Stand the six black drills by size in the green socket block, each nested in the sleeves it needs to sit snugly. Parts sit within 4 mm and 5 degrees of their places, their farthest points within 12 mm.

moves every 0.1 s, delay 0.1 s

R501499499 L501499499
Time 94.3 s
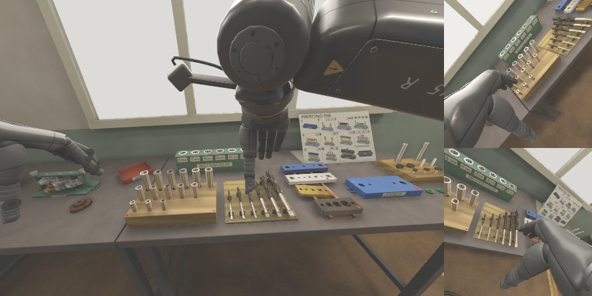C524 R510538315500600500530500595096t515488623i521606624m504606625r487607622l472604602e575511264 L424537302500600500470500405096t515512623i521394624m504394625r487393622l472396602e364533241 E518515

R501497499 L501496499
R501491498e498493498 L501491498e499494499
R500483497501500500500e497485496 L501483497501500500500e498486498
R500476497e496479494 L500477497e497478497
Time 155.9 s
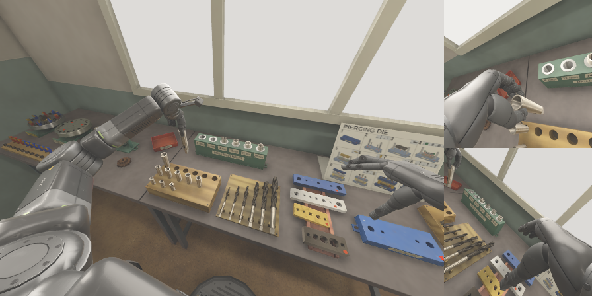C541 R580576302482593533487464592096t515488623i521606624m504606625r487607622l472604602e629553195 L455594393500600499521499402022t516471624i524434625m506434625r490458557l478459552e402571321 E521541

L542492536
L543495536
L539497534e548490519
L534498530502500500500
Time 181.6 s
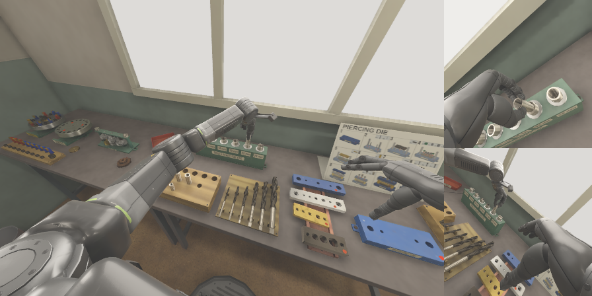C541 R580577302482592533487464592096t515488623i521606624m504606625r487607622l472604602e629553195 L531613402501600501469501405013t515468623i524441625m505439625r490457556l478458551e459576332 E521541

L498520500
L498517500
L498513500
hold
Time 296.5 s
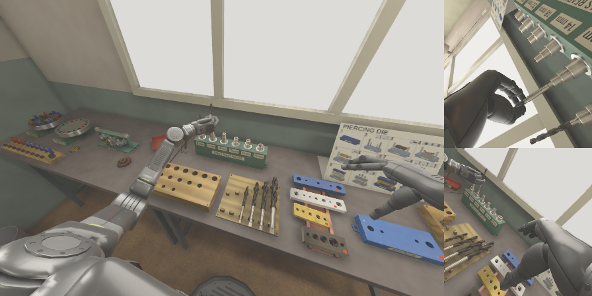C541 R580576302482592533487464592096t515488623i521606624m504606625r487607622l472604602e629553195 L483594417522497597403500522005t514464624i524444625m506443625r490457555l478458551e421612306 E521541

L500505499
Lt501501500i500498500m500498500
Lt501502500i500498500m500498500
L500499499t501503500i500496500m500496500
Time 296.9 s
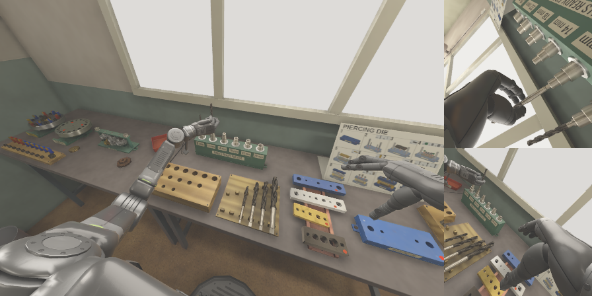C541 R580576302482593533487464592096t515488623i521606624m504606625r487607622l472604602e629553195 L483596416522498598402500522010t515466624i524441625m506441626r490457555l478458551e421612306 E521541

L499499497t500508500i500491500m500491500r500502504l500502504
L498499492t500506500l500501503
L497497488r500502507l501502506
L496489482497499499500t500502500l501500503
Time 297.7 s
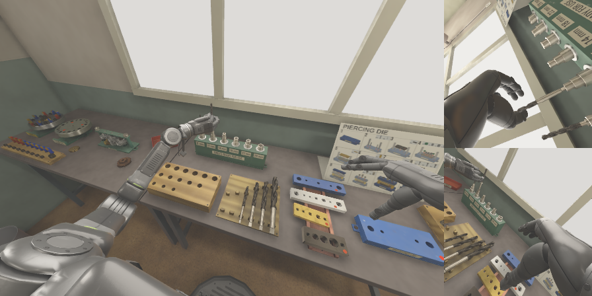C541 R580576302482593533487464592096t515488623i521606624m504606625r487607622l472604602e630553195 L481588408518509598402510517026t515474624i524433625m506432626r490459564l478460558e413610304 E521541

L501476498483495489500r500500502l501500501e512499509
L501479498483495489500
L500479499483495489500r500501501
L500480499483495489500l500501501
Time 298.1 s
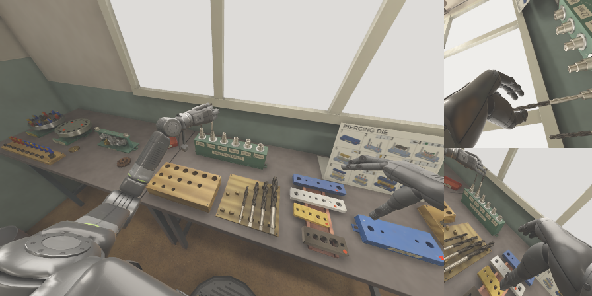C541 R580576302482593533487464592096t515488623i521606624m504606625r487607622l472604602e629553195 L481580407514530594404527506026t515474624i524433625m506432626r490459566l479460559e418609308 E521541

L501480500483495489500
L501480501483495489500
L501480501483495489500
L501481502483495489500
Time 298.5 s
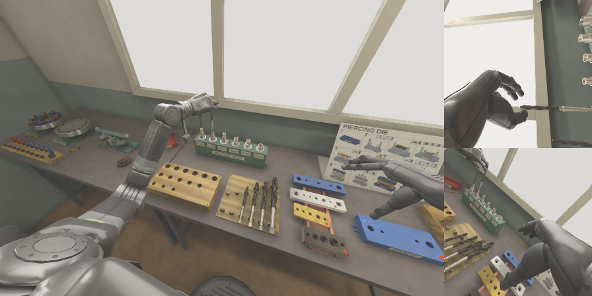C541 R580576302482593533487464592096t515488623i521606624m504606625r487607622l472604602e629553195 L482573407514549586409541492026t515474624i524433625m506432626r490460566l478461560e424606314 E521541

L502482503483495489500
L504482504483495489500
L504483506483495489500e520484517
L506485508483495490500
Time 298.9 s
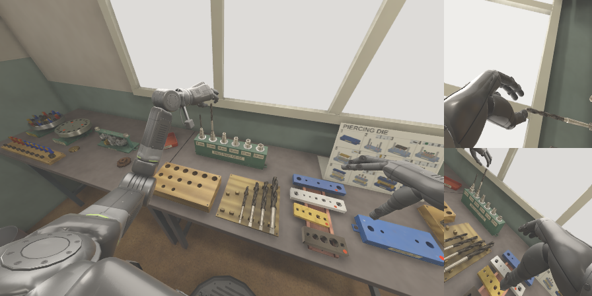C541 R580576302482593533487464592096t515488623i521606624m504606625r487607622l472604602e629553195 L483567408518566573417550475026t515474624i524433625m506432626r490460566l478461560e430600320 E521541

L507488511484495490500
L508491513484495489500
L508495515484495489500
L509496516483495489500
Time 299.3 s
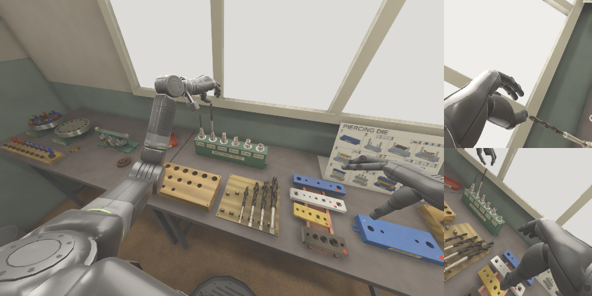C541 R580576302482593533487464592096t515488623i521606624m504606625r487607622l472604602e629553195 L487564413524578557427554457026t515474624i524433625m506432626r490460566l478461560e438592326 E521541

L510497516483495490500
L511498517485495490500
L510499516487496492500
L508498513490497494500
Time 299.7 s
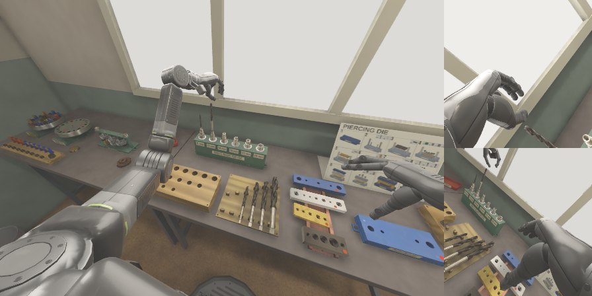C541 R580576302482593533487464592096t515488623i521606624m504606625r487607622l472604602e629553195 L492564419532586541438551441026t515474624i524433625m506432626r490460566l478461560e445584330 E521541

L505498508494498496500
L502499503497498498500
L500499500499499499500
hold
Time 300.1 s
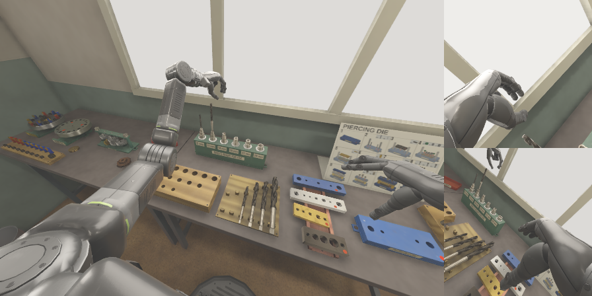C541 R580576302482593533487464592096t515488623i521606624m504606625r487607622l472604602e629553195 L494564422534587536441550436026t515474624i524433625m506432626r490460566l478461560e447581331 E521541

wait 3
L498499499
hold
hold
Lt505498501i500496501m500499500
Lt528485498i502477500m501488503r500501504l500500501
Lt547466485i503452492m500456502r498491534l500500514
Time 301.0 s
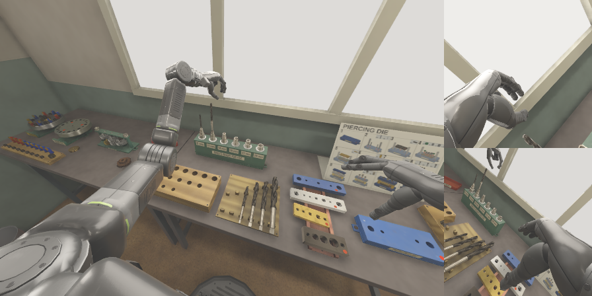C541 R580576302482593533487464592096t515488623i521606624m504606625r487607622l472604602e629553195 L493564422534587536441550437028t523471625i524426626m506429626r490460566l478461560e447581331 E521541

Lt547449468i502441480m499437492r494450554l492477541
Lt521442457i501452476m498432474r493406534l482434536
Lt496452463i500473481r493404498l480420511
Lt488471477i500487489m499479484r498441477l484440487
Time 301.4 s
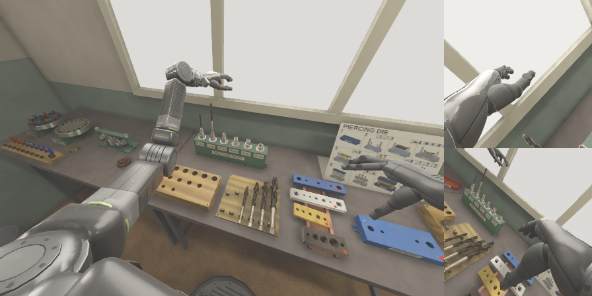C541 R580576302482593533487464592096t515488623i521606624m504606625r487607622l472604602e629553195 L493564422534587536441550437034t567409583i527364604m505354609r483377615l462405603e446581331 E521541

Lt490489492i500492493m499492493l496474484
Lt494497499r500494494l501491492
L498502499t496498500
L498507499r500499499
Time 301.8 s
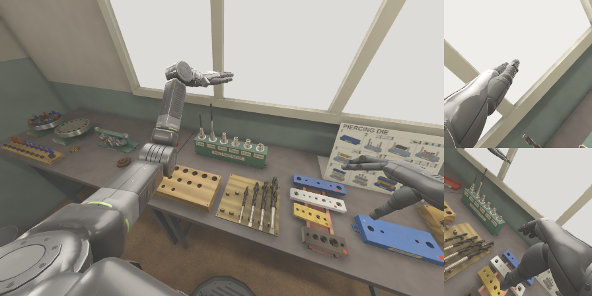C541 R580576302482593533487464592096t515488623i521606624m504606625r487607622l472604602e629553195 L493564422534587536441550437030t556397575i527356597m504346602r482355597l459377586e446581331 E521541

L498517499m500500499
L498529499
L498540499t501500500m500501500
L498546498
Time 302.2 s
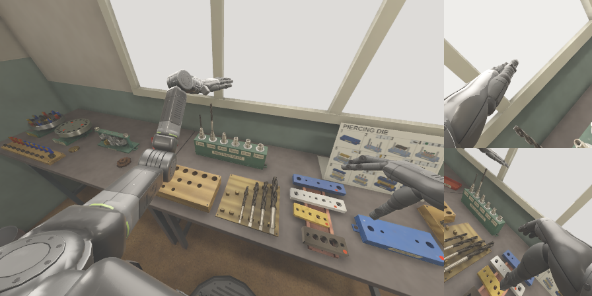C541 R580576302482593533487464592096t515488623i521606624m504606625r487607622l472604602e629553195 L493575422534587536441550437029t556396574i527356597m504347601r482355597l460377585e445588328 E521541

L498543498
L499534499m500499500
L499523499t498499500m500499500
L499517499t499500500
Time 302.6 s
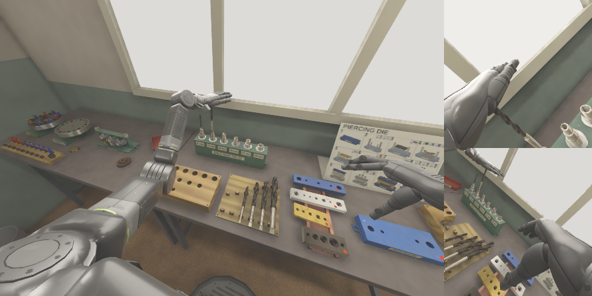C541 R580576302482593533487464592096t515488623i521606624m504606625r487607622l472604602e629553195 L493590421534587536441550437030t556396574i527356597m504346602r482355597l460377585e444596324 E521541

L499515499t501500500
L499517501t501500500
L499523501t499500500
L499531501t499500500
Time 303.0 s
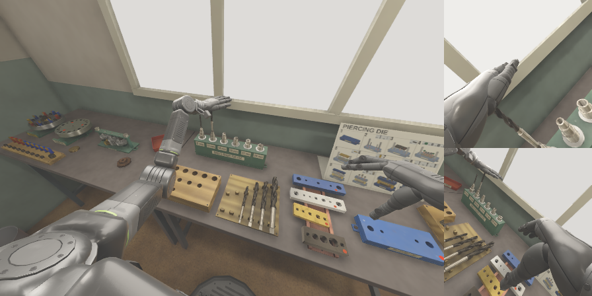C541 R580576302482592533487464592096t515488623i521606624m504606625r487607622l472604602e629553196 L493594422534586538441551437030t557396574i527356597m504346602r482355597l460377585e444598324 E521541

L500538502t499500500
L500540502t499499500
L500537502
L500530501
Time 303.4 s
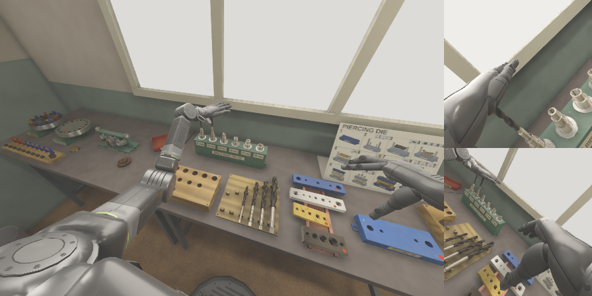C541 R580576302482592533487464592096t515488623i521606624m504606625r487607622l472604602e629553196 L493603423533587537440550437029t556396574i527356597m504346602r482355597l460377585e444601322 E521541

L500523501
hold
hold
L500514501
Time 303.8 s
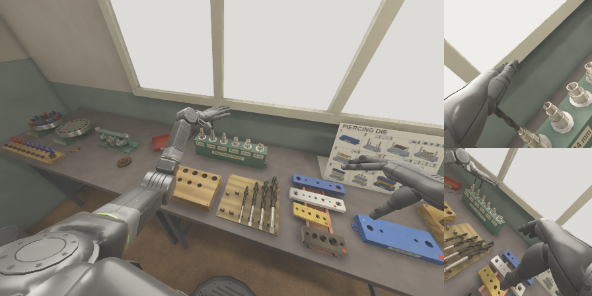C541 R580576302482592533487464592096t515488623i521606624m504606625r487607622l472604602e629553196 L492606423533587538440550437029t556396574i527356597m504346602r482355597l460377585e444602321 E521541

hold
L500513501
L500508499
L500501498
L500489498e503499500
L501476497e504496503
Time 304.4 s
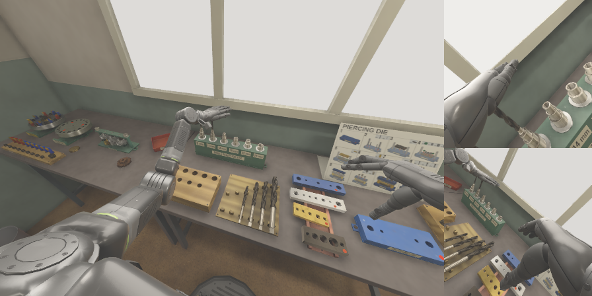C541 R580576302482593533487464592096t515488623i521606624m504606625r487607622l472604602e629553195 L493605422533587536440549436029t556396574i527356597m504346602r482355597l460377585e444602320 E521541

L505465484
L509466469
L511475459
L512485459
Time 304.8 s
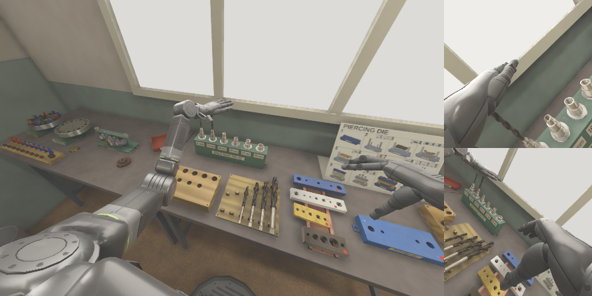C541 R580576302482593533487464592096t515488623i521606624m504606625r487607622l472604602e629553195 L496593412534587537441550437029t556396574i527356597m504346602r482355597l460377585e444605318 E521541

L509494469
L505497480
L502498490
hold
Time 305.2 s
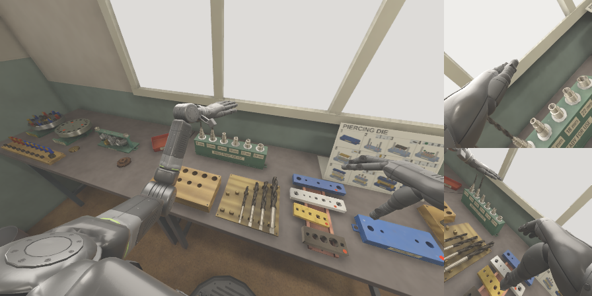C541 R580576302482592533487464592096t515488623i521606624m504606625r487607622l472604602e629553195 L499591402534587537441550437029t556396574i527356597m504346602r482355597l460377585e444609315 E521541

hold
hold
Lt503502501i500502502m500501500
Lt517517511i499510510m501506506r501509508l500502502
Lt522546529i498523520m501519515r502546523l503522515
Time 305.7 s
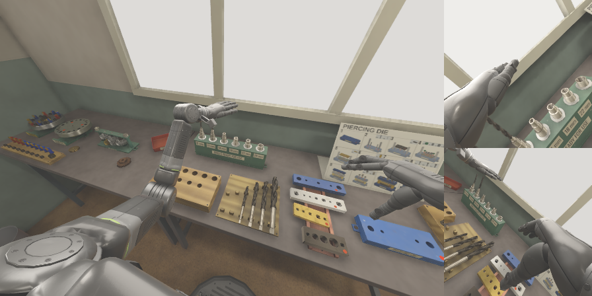C541 R580576302482593533487464592096t515488623i521606624m504606625r487607622l472604602e629553195 L499591402534587536441550437030t560399576i526359600m504348604r482357599l460377586e444609315 E521541

Lt502574544i498531523m502534520r506589506l511563514
Lt461591541i499523515m502536516r507590467l518579484
Lt444571524i499516508m501525508r505558451l514558462
Lt452546506i499508504m500514503l511522461
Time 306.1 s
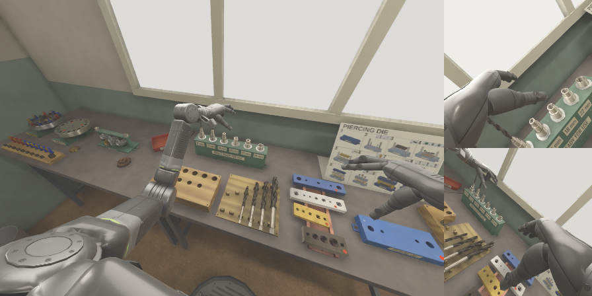C541 R580576302482593533487464592096t515488623i521606624m504606625r487607622l472604602e629553195 L499591402534587536441550437088t541491626i524389622m506387624r489457582l475459579e444609315 E521541

Lt476522497r501503488l505502481
Lr500501494l501500494
L500502497500501500500t496502499i500502501m500503500r500499495
L501505492500503500500l500500499
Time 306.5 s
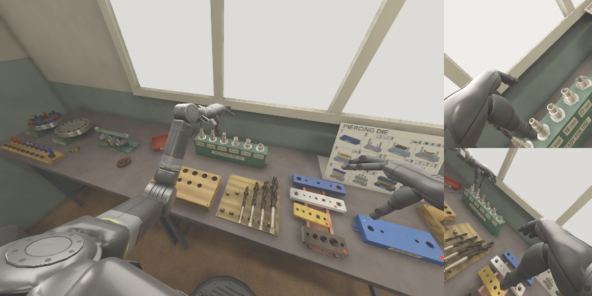C541 R580576302482593533487464592096t515488623i521606624m504606625r487607622l472604602e629553195 L499591402534587536441550437096t517512623i523396625m506393626r490460568l479461560e444609314 E521541

L503512483500506500500t498496501i500504500m500505500
L506520472500511501500t499495501m500505500
L508527463500515501500t500492501i500505500m500509500
L509529460499518502500i500505500m500505500
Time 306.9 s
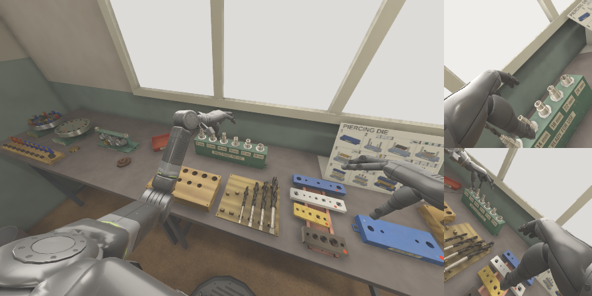C541 R580576302482593533487464592096t515488623i521606624m504606625r487607622l472604602e629553195 L502599392538587532432549446090t515506624i523401625m506400625r490459566l479461560e441614309 E521541

L510530460499520502500t500495500i500506500m500508500e491514482
L510528463499521502500t500496500i500506500m500505500
L509527465499521501500t500492500i500505500m500509500
L508526466499521502500t500496500i500506500m500505500
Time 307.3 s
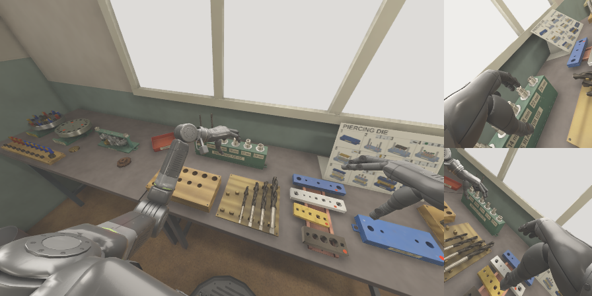C541 R580576302482592533487464592096t515488623i521606624m504606625r487607622l472604602e629553195 L506611376542588520418547466076t515499625i523408625m506408625r490459566l479461560e437619302 E521541

L509526467499521502500t500492500i500506500m500509500
L509525467499521502500t500496500i500506500m500505500
L509526466499521501500t500491500i500509500m500509500
L509525466499520501500t500490500i500505500m500505500
